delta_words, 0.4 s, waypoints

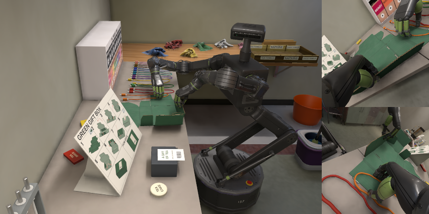R 5 786 1590, 1 100 0, 29 0 -96, 45, tips 15 17 124, 21 76 125, 4 77 125, -13 77 122, -28 80 109. L 128 744 1370, -9 100 -2, 100 9 3, 0, tips 15 -39 124, 19 -52 125, 3 -52 125, -12 -51 121, -28 -50 109. Base. Camera 804, 1 49 87, 100 -2 0

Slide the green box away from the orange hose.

R right 0 ccw 1 open 1t499499500i500500500m500500500r500501500l500500500 L right 8 up 1 near 32 cw 7t502477490i501512494m501509496r501502499l500500500 B500500500
